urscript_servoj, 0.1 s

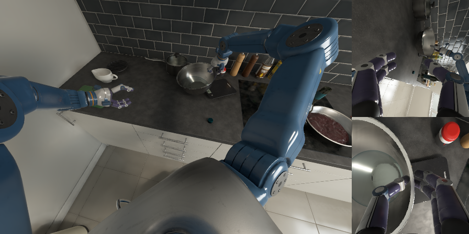R joints 147 53 75 -57 -46 106, 587 -618 1034, 31 -21 -93, -39 -92 7, 5, tips 0 -9 145, 12 16 146, -12 10 147. L joints 131 -13 86 88 -64 40, 625 -67 1075, 12 -88 -46, -9 -47 88, 60, tips 0 39 146, 12 -38 147, -12 -38 146. Torso joints 754. Camera 141 -39 1505, 48 -31 -82, -53 -85 1
servoj([2.5742, 0.9184, 1.3114, -0.9960, -0.7995, 1.8429]) # right
rq_move(245) # right
set_thumb([0.000, -0.009, 0.145]) # right
set_index([0.012, 0.016, 0.146]) # right
set_middle([-0.012, 0.010, 0.147]) # right
servoj([2.2818, -0.2294, 1.4938, 1.5418, -1.1220, 0.7054]) # left
rq_move(134) # left
set_thumb([0.000, 0.039, 0.146]) # left
set_index([0.012, -0.038, 0.147]) # left
set_middle([-0.012, -0.038, 0.146]) # left
set_torso([0.754])

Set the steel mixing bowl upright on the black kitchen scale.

servoj([2.5836, 0.9879, 1.2392, -0.9360, -0.8328, 1.7438]) # right
rq_move(255) # right
set_thumb([0.000, 0.009, 0.136]) # right
set_index([0.012, -0.003, 0.138]) # right
set_middle([-0.012, -0.007, 0.138]) # right
servoj([2.2829, -0.2334, 1.4940, 1.5448, -1.1203, 0.7063]) # left
rq_move(133) # left
